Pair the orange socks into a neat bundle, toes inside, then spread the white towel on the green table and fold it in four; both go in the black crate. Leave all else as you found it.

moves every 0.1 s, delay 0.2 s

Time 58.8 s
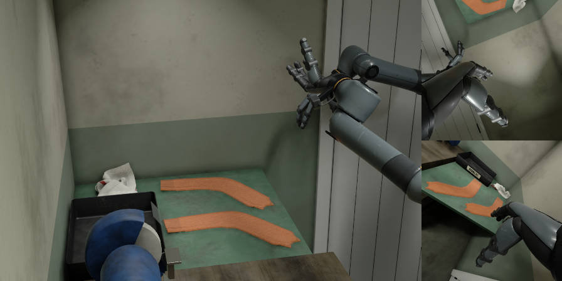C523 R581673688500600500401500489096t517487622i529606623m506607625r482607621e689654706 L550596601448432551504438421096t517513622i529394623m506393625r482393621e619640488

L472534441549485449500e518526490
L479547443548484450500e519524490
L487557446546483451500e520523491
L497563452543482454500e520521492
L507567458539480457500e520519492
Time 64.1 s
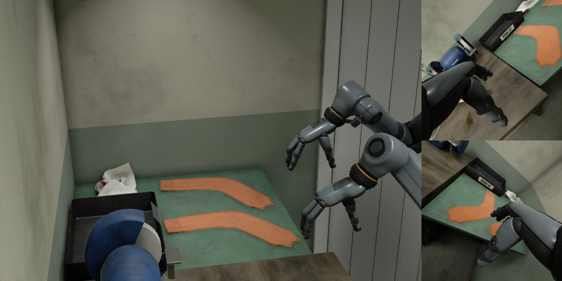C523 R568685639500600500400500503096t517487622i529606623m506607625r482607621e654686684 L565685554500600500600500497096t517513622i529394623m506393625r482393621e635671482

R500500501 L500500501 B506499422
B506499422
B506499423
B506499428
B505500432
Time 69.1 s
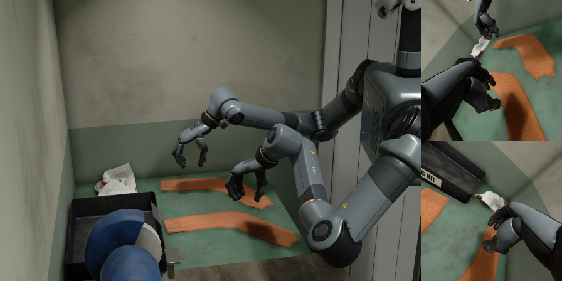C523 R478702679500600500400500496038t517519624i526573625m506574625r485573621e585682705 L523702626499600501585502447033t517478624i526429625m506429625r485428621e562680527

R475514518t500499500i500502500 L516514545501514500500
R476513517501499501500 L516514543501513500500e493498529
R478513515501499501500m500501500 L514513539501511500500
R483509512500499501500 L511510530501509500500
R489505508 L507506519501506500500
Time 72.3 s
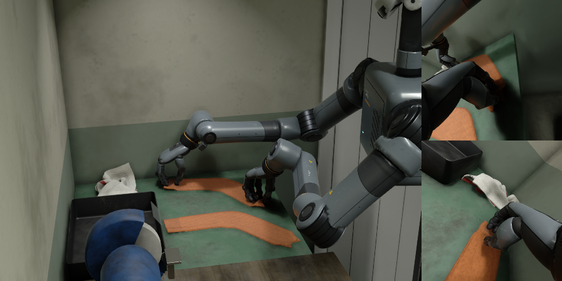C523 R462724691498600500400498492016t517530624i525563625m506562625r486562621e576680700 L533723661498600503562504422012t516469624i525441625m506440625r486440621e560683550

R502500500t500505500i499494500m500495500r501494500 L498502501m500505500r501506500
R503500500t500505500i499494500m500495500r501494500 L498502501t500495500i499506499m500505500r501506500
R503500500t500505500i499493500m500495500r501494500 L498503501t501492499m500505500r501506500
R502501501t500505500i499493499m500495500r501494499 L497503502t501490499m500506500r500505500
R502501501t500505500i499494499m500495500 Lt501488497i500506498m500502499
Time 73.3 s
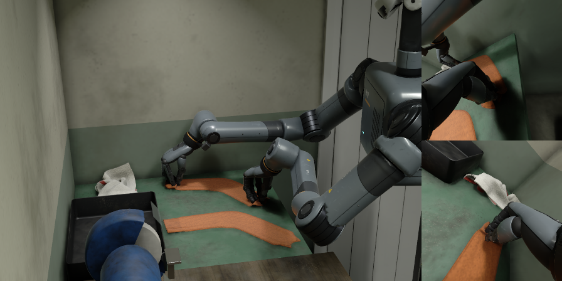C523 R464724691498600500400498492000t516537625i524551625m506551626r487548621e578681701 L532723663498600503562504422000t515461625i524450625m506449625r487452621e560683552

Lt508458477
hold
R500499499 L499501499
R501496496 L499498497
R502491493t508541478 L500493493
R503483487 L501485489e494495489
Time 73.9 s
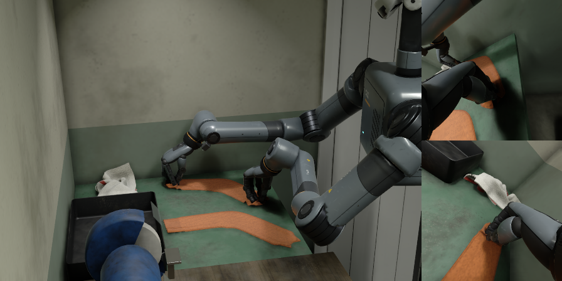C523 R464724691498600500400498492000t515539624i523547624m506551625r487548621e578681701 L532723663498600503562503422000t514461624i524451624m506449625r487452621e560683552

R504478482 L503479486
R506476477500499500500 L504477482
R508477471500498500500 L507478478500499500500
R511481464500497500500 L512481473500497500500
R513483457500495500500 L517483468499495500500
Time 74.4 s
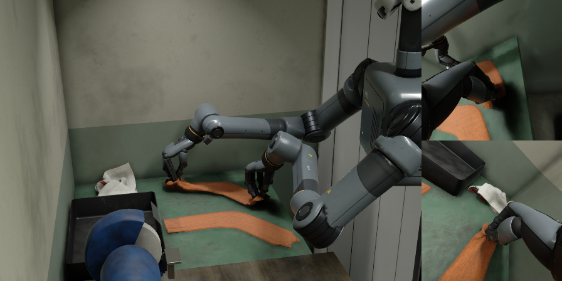C523 R466714683498600500400498492000t515539624i523547624m506551625r487548621e579681701 L533715656498600503562504422000t514460624i524451624m506449625r487452621e558681546

R515485453500494499500 L519485465499494500500
R516486451500494499500 L520486464500494500500
R515487453500494500500 L520487465500494500500
R514488458500494500500 L518488468499494500500
R510491470500496500500 L513492477499496499500e507498483
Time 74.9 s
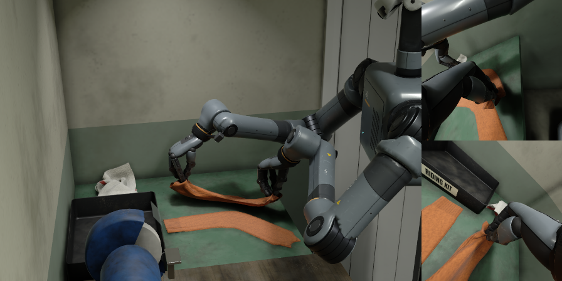C523 R474705660498600500401498483000t514539624i523547624m506551625r487548621e579684697 L542705639497600503568504427000t514460624i524451624m506449625r487452621e563682532

R506495481500498500500 L508495486499498499500
R502499492 L504498494499499500500
R500499498499499499500 L501500499
hold
hold
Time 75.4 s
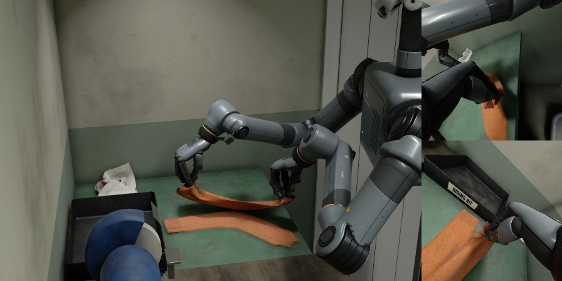C523 R479701646498600500403498477000t514539624i523546624m506551625r487548621e577685694 L549701628497600503573504432000t514460624i524451624m506449625r487452621e567682524

hold
hold
hold
hold
hold
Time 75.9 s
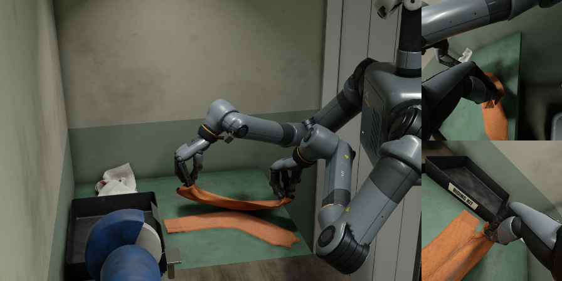C523 R479701646499600499403498476000t514539624i523546624m506551625r487548621e577685694 L549701628497600502573503432000t514460624i524451624m506449625r487452621e567682524

hold
R501504498 L500503497
R501508495 L500508494
R500513491500500501500 L499513489
R500517487500500502500 L498517485
R499520484500500504500 L497520481
R498520481499500506500 L496520480
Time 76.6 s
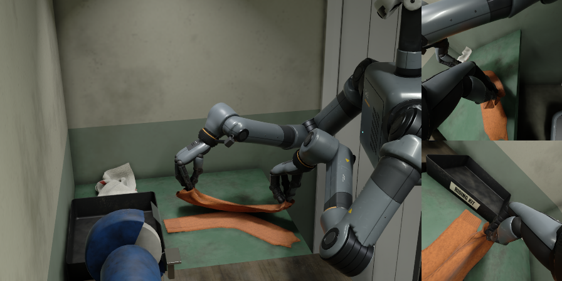C523 R479705644498600499403498476000t514539624i523546624m506551625r487548621e578686693 L549705626497600502573503432000t514460624i524451624m506449625r487452621e569682520

R497518481498500506500e506507492 L496518480
R496517481498500506500e504506492 L496517481
R496516483499500505500 L495514483
R497515487 L495512486
R497512489 L497510489
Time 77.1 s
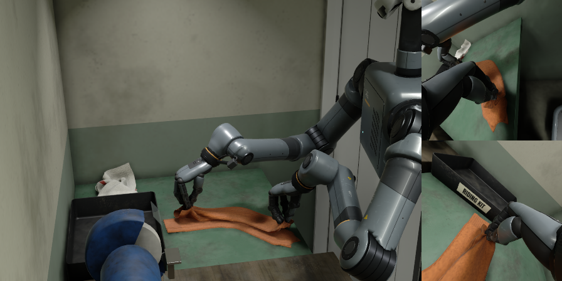C523 R478715634489599497404488476000t514539624i523546623m506551625r487548621e581690688 L547715615497600502573503432000t514460624i524451624m506449625r487452621e578679508

R497510491 L498508491
R498507494 L498505493
R499504496 L499503496
R500502498 L500502498
hold
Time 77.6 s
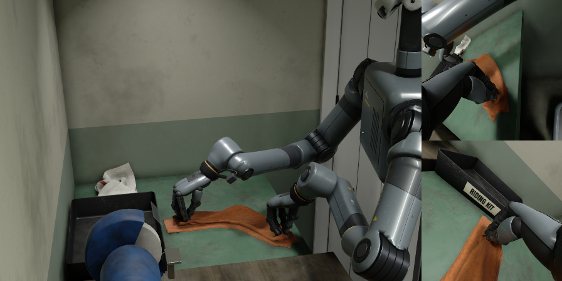C523 R476721628487599497404486476000t514539624i523546623m506551625r487548621e580691684 L545720609497600502573504432000t514460624i524451624m506449625r487452621e582677503

L500500500
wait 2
Rt507537481i499483491m500488494r500502500 Lt508463480i498520490m500510494r500498500
R500499500t505518491i500498498m500501497r499509501 L501500500t505483492i500500499m500498498r499489501
R500498500t503493499i502518502m500512500r498519501 L502499499501500500500t503511499i502482501m500485500r498478501
R501497500t503481500i502526502m500517500r498522500 L503499499t503524500i502475501m500481500r498476501
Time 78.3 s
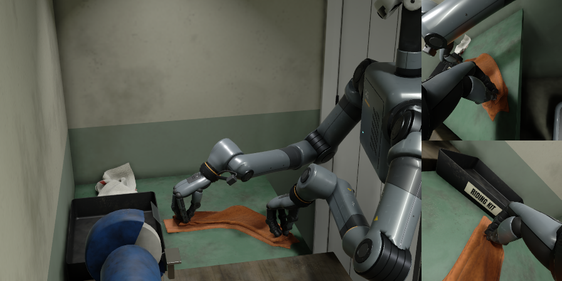C523 R476722627487599497404486476000t514539624i523546623m506551625r487548621e580692684 L545720609497600502573503432000t514460624i524451624m506448625r487452621e582676502

R501497500t503478500i502525500m500521500 L503499499t503527500i502476500m500483500r499485499
R501497501t501483500m500514499r499510499 L504499499t501519500i502484499m500486500r499491499
R502493501t500494500i500505500m500507500 Lt500506500i501494499m500493500r500495499
R503489502m500501500r500502500 L502500500
R504484504i500499500 Lt500498500
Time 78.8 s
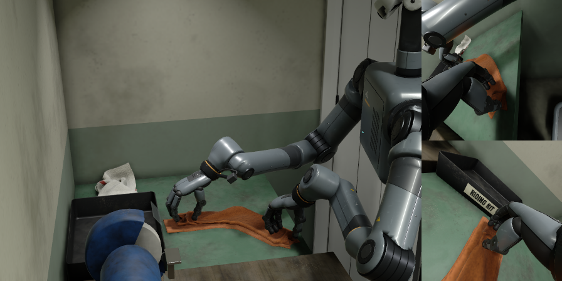C523 R477720628487599497404486476038t517520623i526574624m506573624r485572621e580692684 L547720608497600503573504432043t517484623i526424625m506426625r485427621e583676501

R503480509500501500500m500499500 Li500501500
R498480520
R492484532500501499500
R488487542500501498500
R485488546500501498500
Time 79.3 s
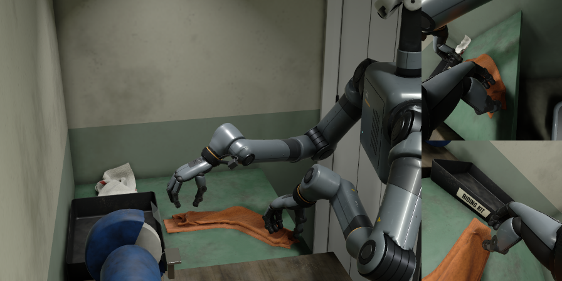C523 R477711634487599497404486477037t517520624i526573624m506573625r485573621e580690687 L547720608497600503573504432042t517482623i526424624m506424625r485424621e584676501

R484488549501501499500
R484489548501502499500
R485489545500502498500
R486490542
R490492532501501499500
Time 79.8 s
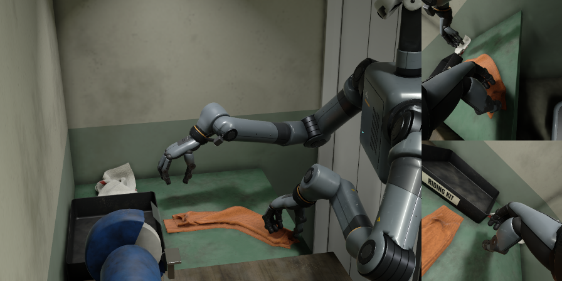C523 R468704659490599498403490480037t517520624i526573624m506573625r485573621e578684697 L547720608497600503573504432042t517482623i526424624m506424625r485424621e584676501

R493494521
R497498510
hold
R500500500
hold
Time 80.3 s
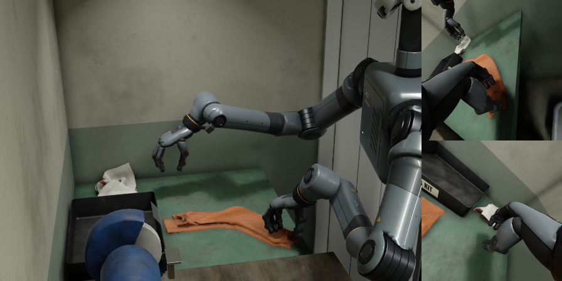C523 R464701672491600498402491481037t517520624i526573624m506573625r485573621e575679701 L547720608497600503573504432042t517482623i526424624m506424625r485424621e584676501

L500500499
L498500497
L496501494
L496505494
L498508496
L499508499
L500506500
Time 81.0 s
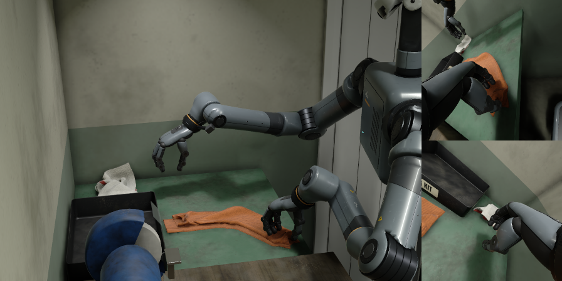C523 R463701672491600499402491481037t517520624i526573624m506573625r485573621e575679701 L546721606497600503573504432042t517482623i526424624m506424625r485424621e584675500

L500503500
hold
Lm500499500
R500500500
Lt500498500i500502500m500502500r500503500
L499502500t499496500i500504500m500504500r500505500
L498502501r500506500
L498502502t500496500i500504500m500504500r501506500
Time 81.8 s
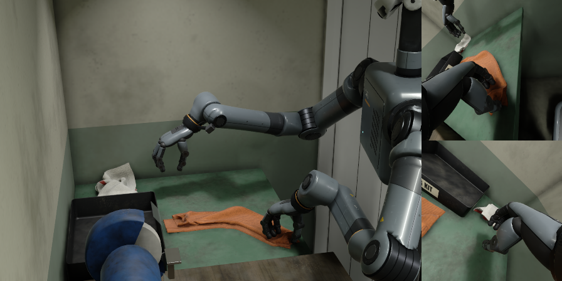C523 R464701672491600499402491481037t517520624i526573624m506573625r485573621e575679701 L545723606497600503573505432041t517482623i526425624m506425624r485424621e585675500

L498502501t500496500i500504500m500504500r501506500
L498502501t500496500i500504500r501506500
L498502501t500496500i500504500m500504500r501506500
L498502501t500496500m500504501r501506500
L498502501t500496500i500503500r501506500e496499501
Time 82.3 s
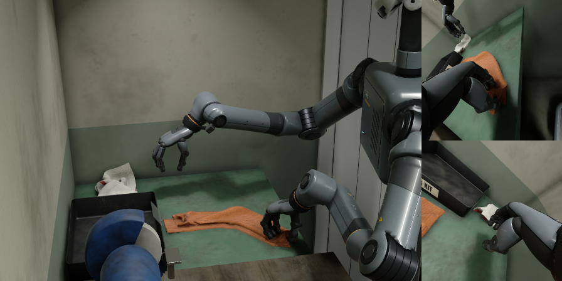C523 R464701672491600499402491481037t517520624i526573624m506573625r485573621e575679701 L544723607497600503573505432030t517477623i526430624m506431624r486434621e584676500

L498502501t500496500i500503500m500504500r501506500e496499501
L498502501t500496500i500503500m500505500r501506500e498500502
L498502501t500495500i500503500r501506499e498501502
L498502501t500495500i500503501m500504501r501506499e498501502
L498502501t500495500i500503501m500504501r501506500e498501502
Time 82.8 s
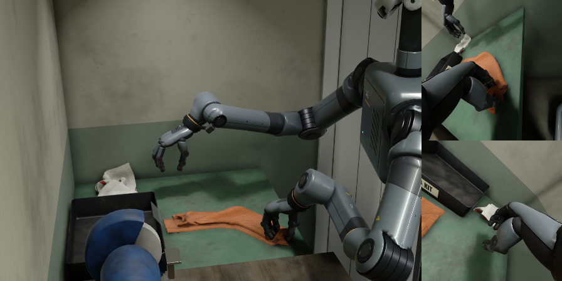C523 R464701672491600499402491481037t517520624i526573624m506573625r485573621e575679701 L543723608497600503573505432019t517472624i525436624m506436624r486442622e583676501

L498503501t500495500i500503500m500504500e498501502
L498503501t500495500i500505500m500505500r500505500
L498503501t500495500i500504500m500505500
L498503501t500494499i500504500m500505500
L499503501t500494499i500504500m500505500
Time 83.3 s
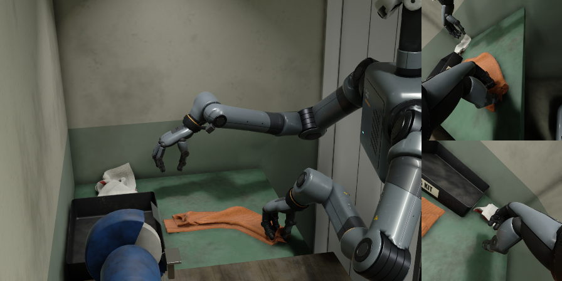C523 R464701672491600499402491481037t517520624i526573624m506573625r485573621e575679701 L542723609497600503573505432007t516465624i525441624m506443624r487450621e582676502

L499503500t501493499i500504500m500505500
Lt501498499i500504500m500505500
Lt501498499i500505500m500501500
Li499506499
Lt501495499i500503499m500501499
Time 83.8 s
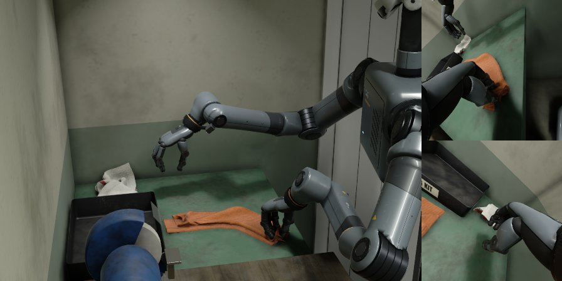C523 R464701672491600499402491481037t517520624i526573624m506573625r485573621e575679701 L542723610497600503573505432000t516464625i524446625m506448625r487453621e581676503

Lt502480494i499509496m500506498
L498499500499498499500t505467486i499516492m500510496
L496493501499496499500t506460479i498522489m500512494
L490484505499492498500t506461479i498522488m500513493
L484476509499489497500
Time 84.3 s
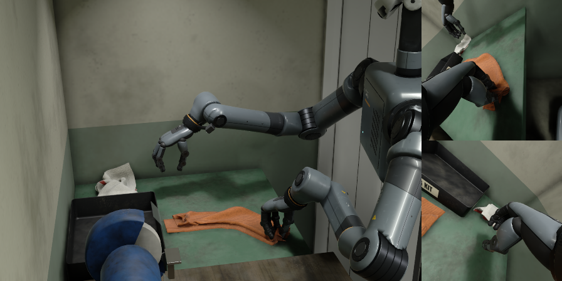C523 R464701672491600499402491481037t517520624i526573624m506573625r485573621e575679701 L541722610497600503574504433000t516463624i524448625m506449625r487453621e580677503

L479474513498488496500
L475475515498488496500
L472479517498488497500
L469483517498488497500e474498532
L468488518498488497500e476496532
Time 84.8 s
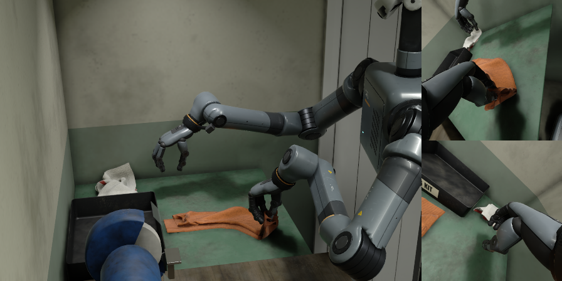C523 R464701672491600499402491481037t517520624i526573624m506573625r485573621e575679701 L532711615503600501585497448000t516461623i524447625m506449625r487453621e571679514

L466493519499487497500e479496534
L466499519499488497500
L467503519498488497500
L468508518498487497500
L469513517499487497500
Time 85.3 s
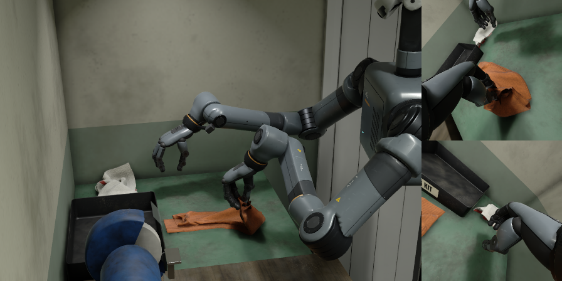C523 R464701672491600499402491481037t517520624i526573624m506573625r485573621e575679701 L516706623510600499594491467000t516461623i524447625m506449625r487453621e558677532

L473517514499488497500
L478519512499488497500
L483519509499490498500
L488517506499492499500
L493512503499494499500
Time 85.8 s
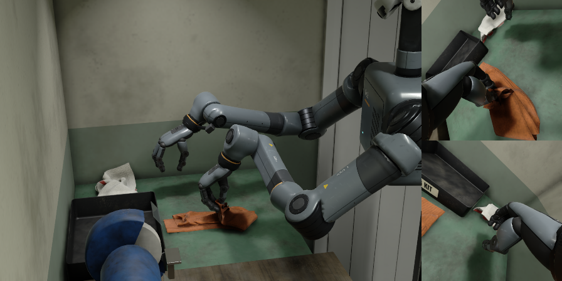C523 R463701672491600499402491481037t517520624i526573624m506573625r485573621e575679701 L499713633519598500598481493000t516461623i524447625m506449625r487453621e553675549

L496508501500496499500
L498504501500498500500
hold
hold
hold
